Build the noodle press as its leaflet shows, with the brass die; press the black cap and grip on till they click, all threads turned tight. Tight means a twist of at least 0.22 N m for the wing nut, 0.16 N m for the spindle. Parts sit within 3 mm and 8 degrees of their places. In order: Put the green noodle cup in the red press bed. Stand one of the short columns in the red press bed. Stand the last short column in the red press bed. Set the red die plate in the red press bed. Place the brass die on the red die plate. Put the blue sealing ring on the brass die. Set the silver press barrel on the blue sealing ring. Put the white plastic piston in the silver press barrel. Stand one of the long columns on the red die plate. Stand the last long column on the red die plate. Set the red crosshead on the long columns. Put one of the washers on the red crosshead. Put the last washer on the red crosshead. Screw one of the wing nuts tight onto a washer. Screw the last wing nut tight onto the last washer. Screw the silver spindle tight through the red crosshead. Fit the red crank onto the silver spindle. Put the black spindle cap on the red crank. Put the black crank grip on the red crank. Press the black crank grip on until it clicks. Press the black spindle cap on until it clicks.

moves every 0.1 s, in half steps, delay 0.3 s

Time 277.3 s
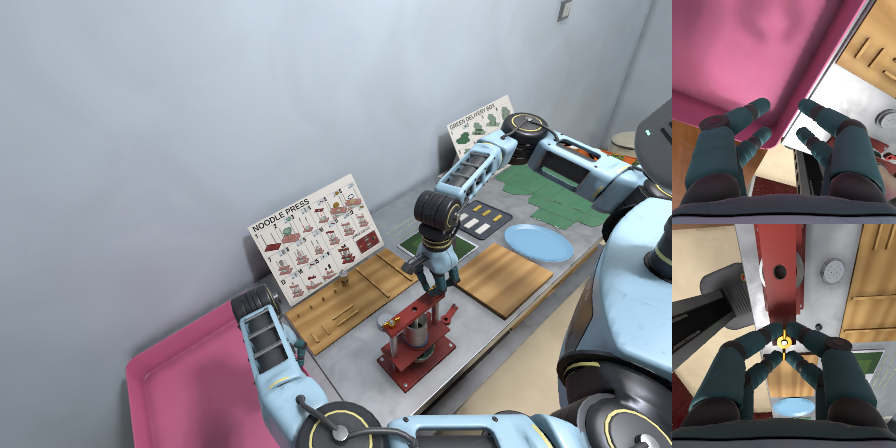C537 R533652377501600500449500586002t518492631i519510632m481509631r481492632e592592426 L444667342500600500549500587028t518522631i519478631m481477631r481523631e486600278

R503500501500644500500t500533475m500456458r500542459
R504498500500644500500
R504498500500644500500t501531476e503476492
R504498500501644502500
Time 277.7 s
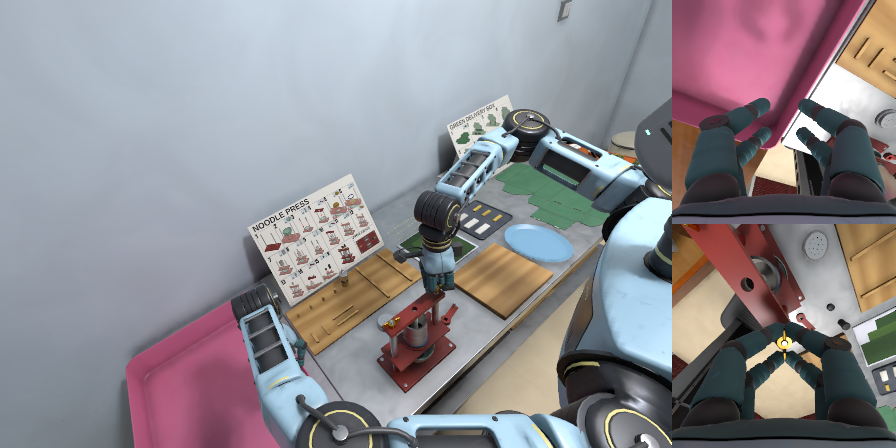C537 R533653377500600500515500599000t518494630i519507631m481507630r481494630e592589425 L444667342500600500549500587028t518522631i519478631m481477631r481523631e486600278

R504498500501646502500
R504498500500646500500
R504498500500646500500e503472486
R504498500500644500500
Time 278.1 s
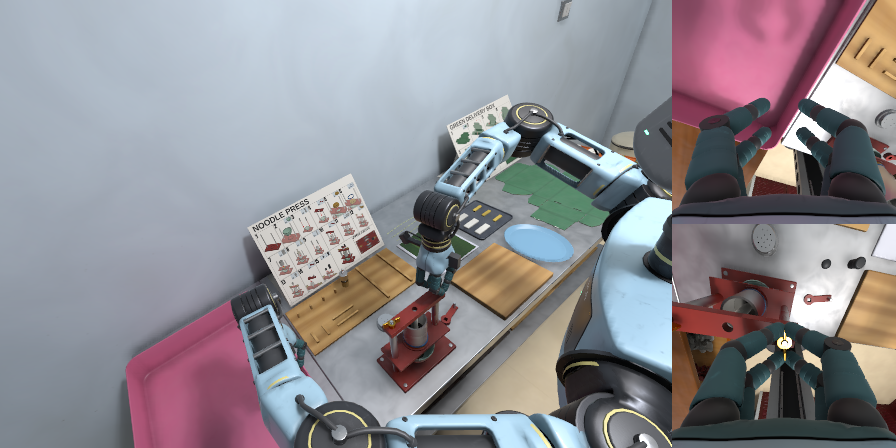C537 R533653377500600500583500555000t519494630i519507631m481507630r481494630e593585424 L444667342500600500549500587028t518522631i519478631m481477631r481523631e486600278

R504498500502644499500
R504498498500644500500
R504498498500646500500
R504498498500646500500e502466478
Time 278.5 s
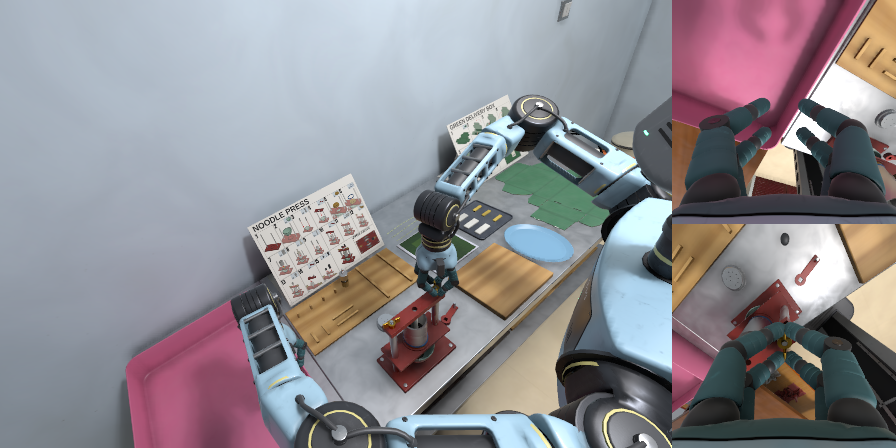C537 R533653377500600500597500475000t519494630i519507630m481507630r481494630e594580421 L444667342500600500549500587028t518522631i519478631m481477631r481523631e486600278

R504498498500644500500
R504498498500644500500
R504498498500644500500
R504498498500646500500
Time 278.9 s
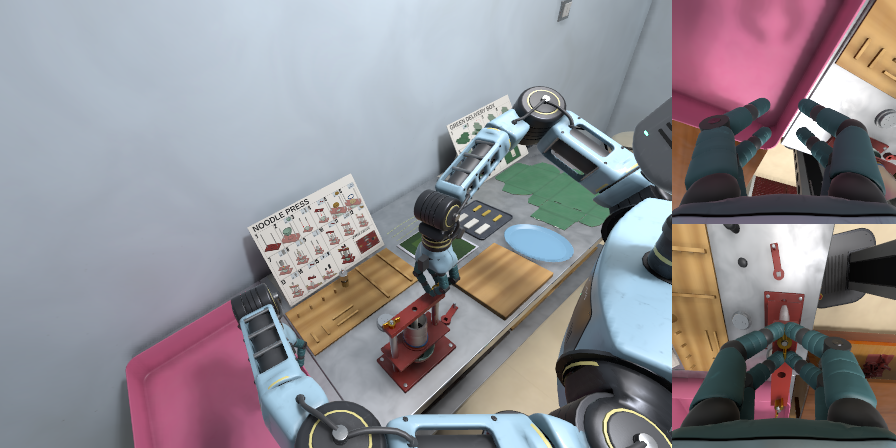C537 R533653377500600499546500411000t519494630i519507630m481507630r481494630e594575418 L444667342500600500549500587028t518522631i519478631m481477631r481523631e486600278

R504498498500646500500
R503498497500638500500t500525483i500464472m500464471r500535471e498452449
R504498498500600500500t500509496i500486493m500486493r500514493e498454449
R502498499500556500500t500499500i500501500m500501500r500499500
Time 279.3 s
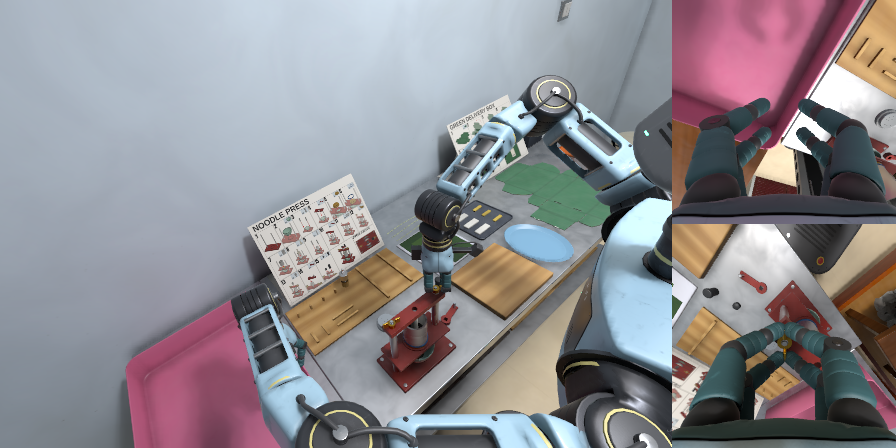C537 R534653377499600500465500406000t519494630i519507631m481507630r481494630e595569414 L444667342500600500549500587028t518522631i519478631m481477631r481523631e486600278

R502498499500522500500t500497500i500503500m500503500r500497500
Rt500496500i500505500m500505500r500495500
Rt500483500i500518500m500517500r500482500
Rt500481499i500515500
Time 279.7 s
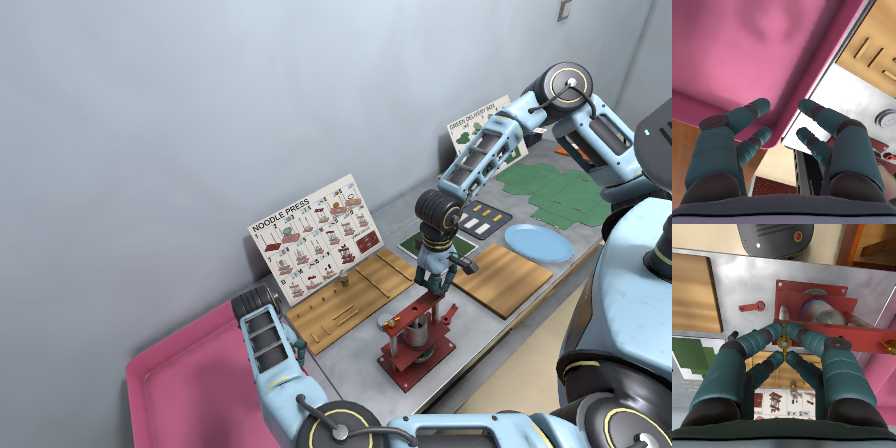C537 R534653377499600500422500438001t519492631i519509631m481509631r481492631e595563407 L444667342500600500549500587028t518522631i519478631m481477631r481523631e486600278

Rt500488500i500511500m500511500r500488500
Rt500497500m500504500
R504500500500474500500
R504500500500430500500
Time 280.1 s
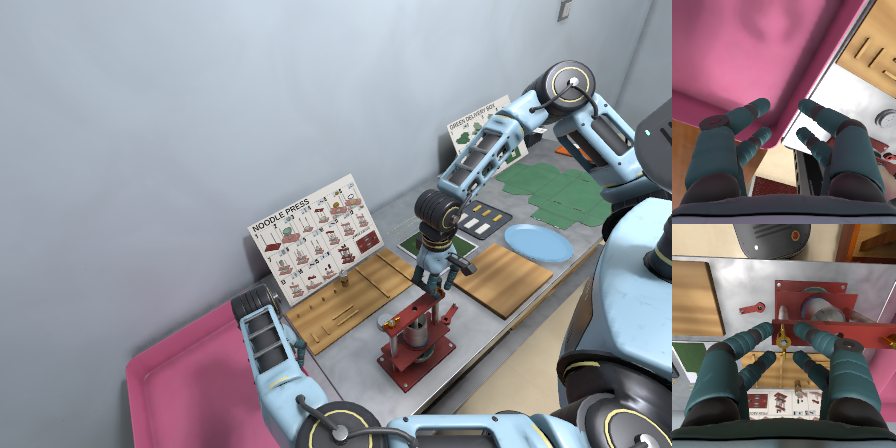C537 R533653377500600500421500439031t519475631i519523631m481523631r481478631e595563407 L444667342500600500549500587028t518522631i519478631m481477631r481523631e486600278

R503500501500388500500
R501498502500364500500
R503498501500356500500
R502498499500354500500e495536530
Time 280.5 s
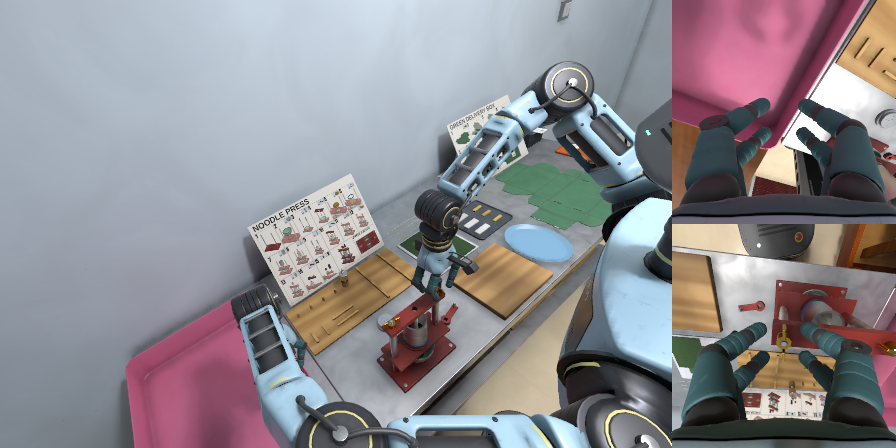C537 R534653377500600500436500423034t519475631i519525631m481525631r481475631e595565410 L444667342500600500549500587028t518522631i519478631m481477631r481523631e486600278

R502498499500354500500
R502498499500354500500
R503500501500356500500
R503500501500356500500
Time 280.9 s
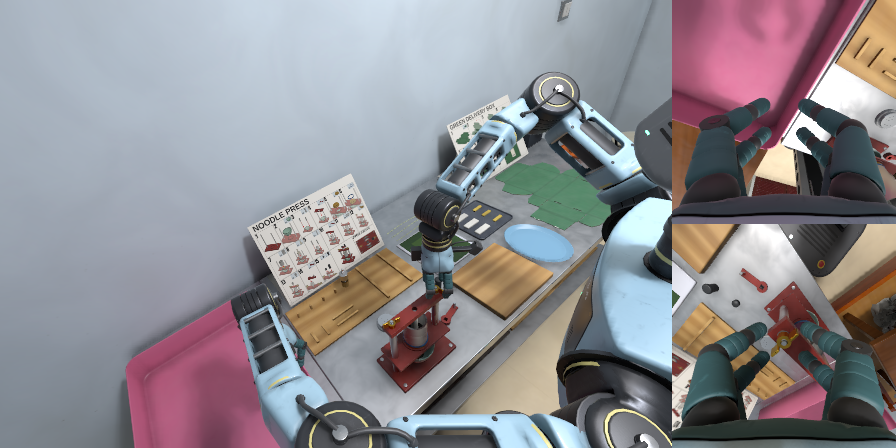C537 R533653377500600500513500401034t519475631i519525631m481525631r481475631e594571416 L444667342500600500549500587028t518522631i519478631m481477631r481523631e486600278

R503500501500354500500
R502500499500354500500e496530517
R504500498498354501500
R504498498500354500500
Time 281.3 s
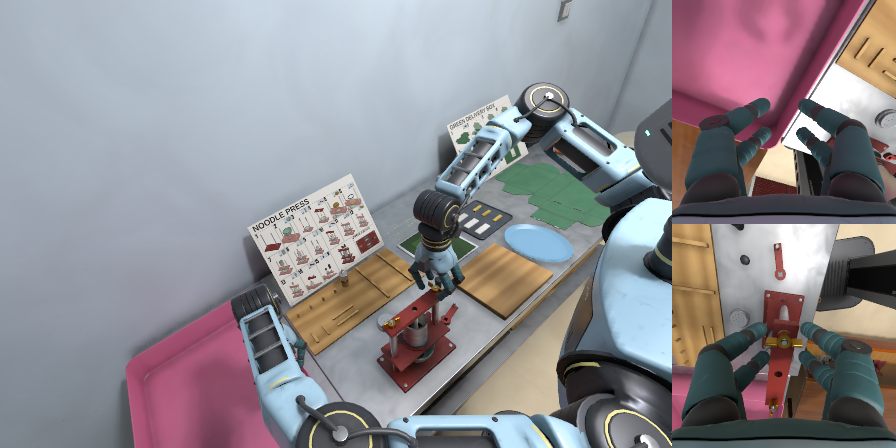C537 R533653377500600500582500443034t519475631i519525631m481525631r481475631e594578420 L444667342500600500549500587028t518522631i519478631m481477631r481523631e486600278

R504498500500354500500
R503498501500354500500
R503500501498354501500e499526513
R503500501498354501500
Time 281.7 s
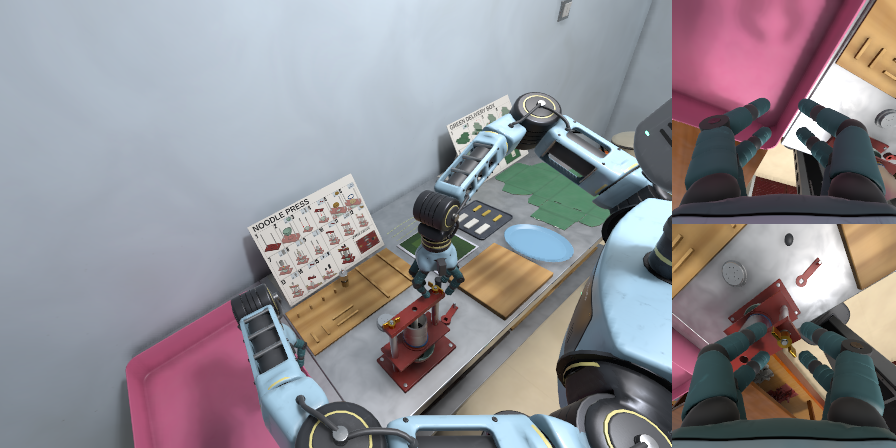C537 R533653377501600500597499524034t519475631i519525631m481525631r481475631e593583422 L444667342500600500549500587028t518522631i519478631m481477631r481523631e486600278

R504500500498354501500
R504500500501356502500
R504500500500354500500e496522506
R502500499500354500500
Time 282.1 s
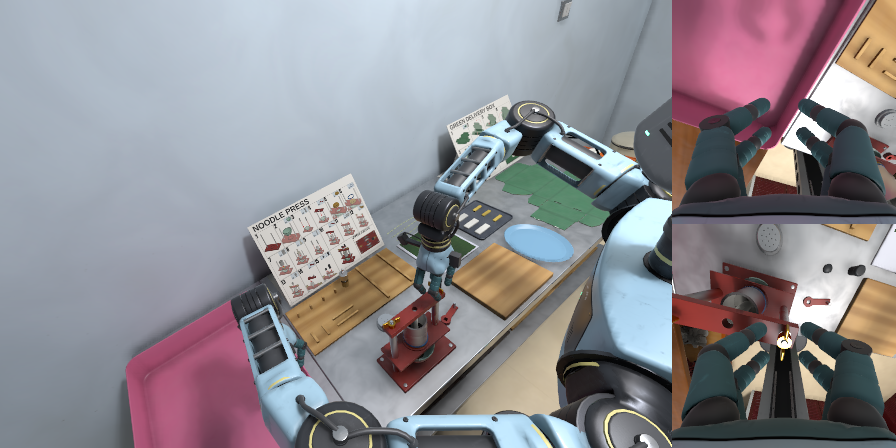C537 R533653377501600500547500588034t519475631i519525631m481525631r481475631e593587424 L444667342500600500549500587028t518522631i519478631m481477631r481523631e486600278

R502500499500354500500
R502498499498354501500
R503498501498354501500e498520505
R504498500500354500500
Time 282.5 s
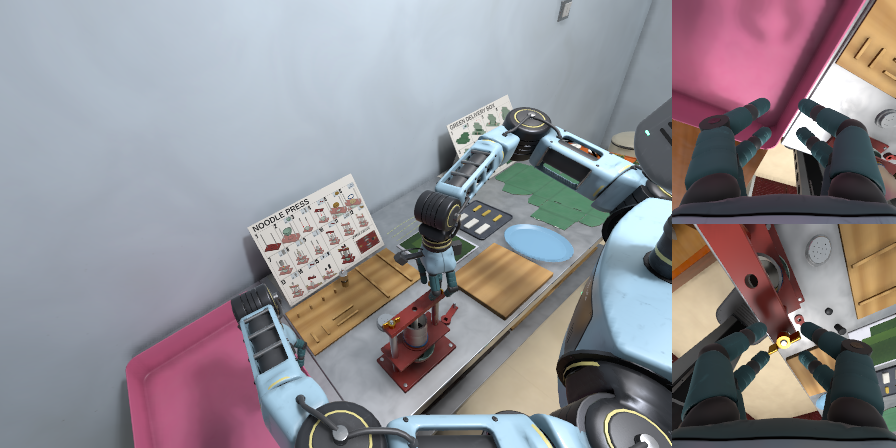C537 R533653377500600501465500594034t519475631i519525631m481525631r481475631e592591425 L444667342500600500549500587028t518522631i519478631m481477631r481523631e486600278

R504500500500354500500
R503500501500354500500
R503500501500372500500
R503500501500404500500
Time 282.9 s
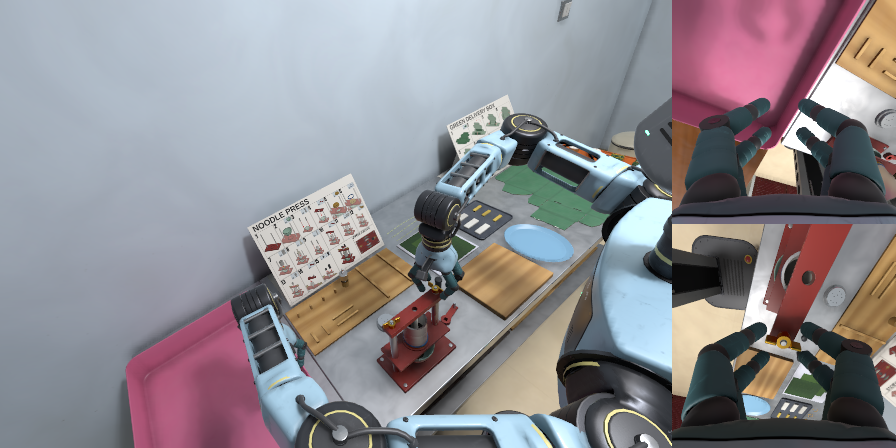C537 R533653377500600500407500536034t519475631i519525631m481525631r481475631e592594426 L444667342500600500549500587028t518522631i519478631m481477631r481523631e486600278

R504500498500432500500e497504499
R504498498500450500500
R502498499500456500500
R502498499500456500500
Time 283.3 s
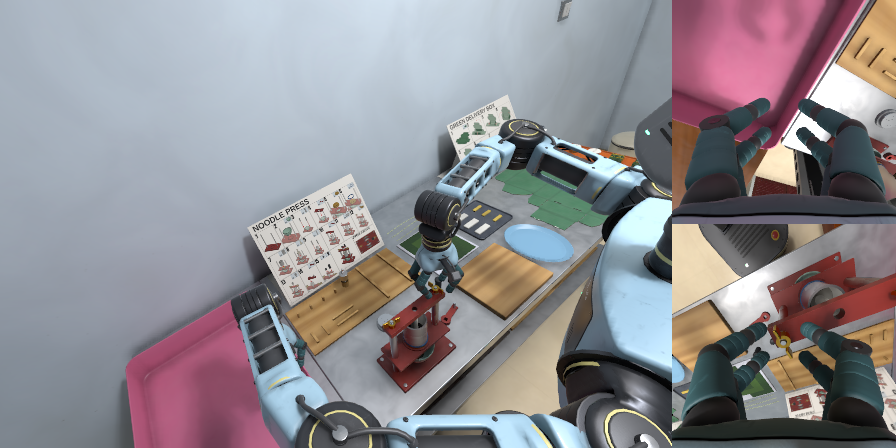C537 R533653377500600500405500468034t519475631i519525631m481525631r481475631e592597427 L444667342500600500549500587028t518522631i519478631m481477631r481523631e486600278

R504500500500458500500t500504500i500496500m500495500r500505500e489578505
R503500503t500505500i500495500e490600506
R504502505498486501500t500505500m500495500r500505500e493586505
R502500506t500505500i500495500m500495500r500505500
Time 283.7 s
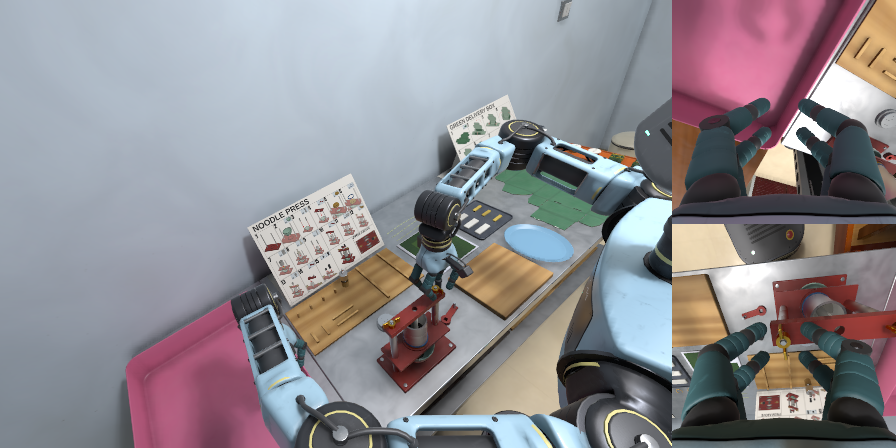C537 R533653377500600500417500444034t519475631i519525631m481525631r481475631e591599427 L444667342500600500549500587028t518522631i519478631m481477631r481523631e486600278

Rt500505500i500495500m500495500r500505500
Rt500505500i500495500m500495500r500505500
Rt500505500i500495500m500495500r500505500
Rt500505500i500495500m500495500r500505500
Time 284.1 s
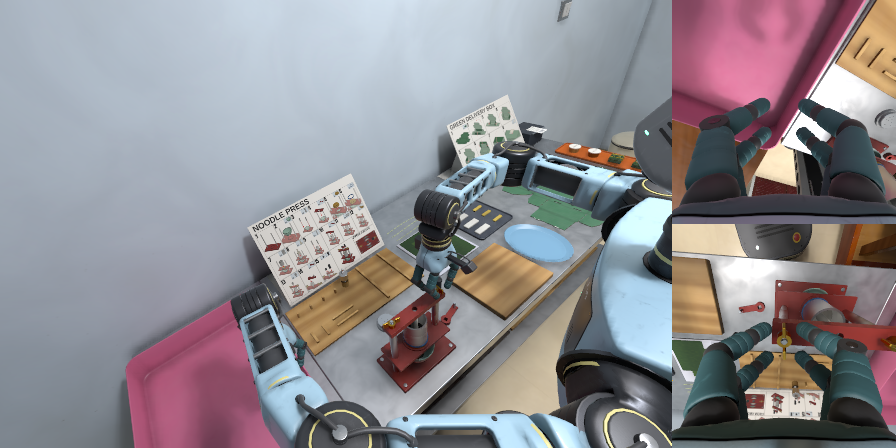C537 R533653378500600499423499436022t519481631i519519631m481519631r481481631e591609428 L444667342500600500549500587028t518522631i519478631m481477631r481523631e486600278

Rt500505500i500495500m500495500r500505500
Rt500505500i500495500m500495500r500505500
Rt500505500i500495500m500495500r500505500
Rt500505500i500495500m500495500r500505500
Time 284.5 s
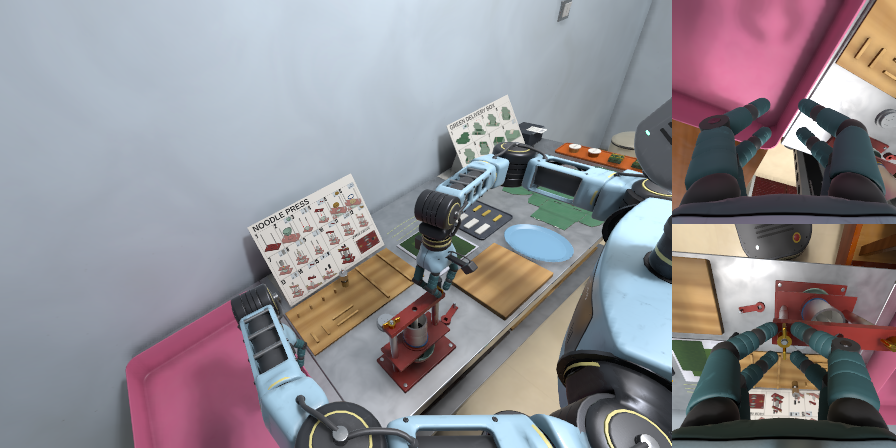C537 R533653377500600499423499436010t519488631i519513631m481513631r481487631e591609428 L444667342500600500549500587028t518522631i519478631m481477631r481523631e486600278

R504500500500502500500t500501500i500495500m500499500r500505500
R503500501500504500500t500505497i500492496m500491496r500508496
R502500499500526500500t500519489i500473483m500472482r500527483
R502500499500570500500t500529479i500459465m500458464r500540465
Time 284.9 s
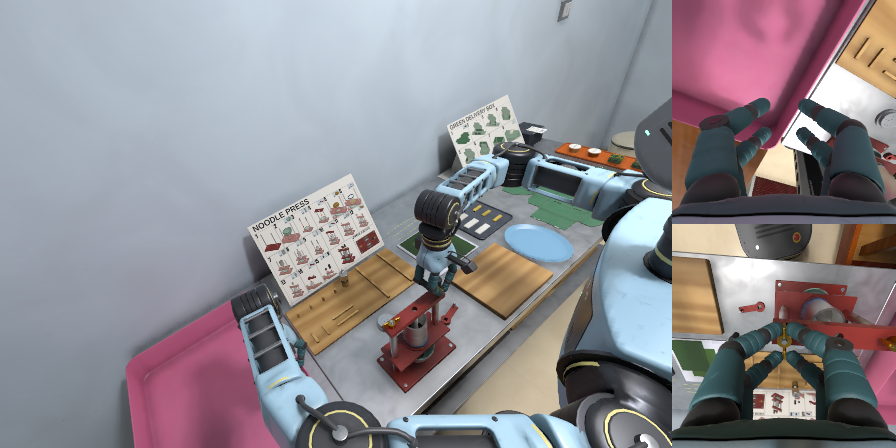C537 R533653377500600499423499436001t519492632i519509631m481509632r481492631e591609428 L444667342500600500549500587028t518522631i519478631m481477631r481523631e486600278

R502498499500610500500t500532476i500457459m500455458r500543459
R502498499500634500500r500542459
R502498499500642500500m500457459
R502498499500644500500
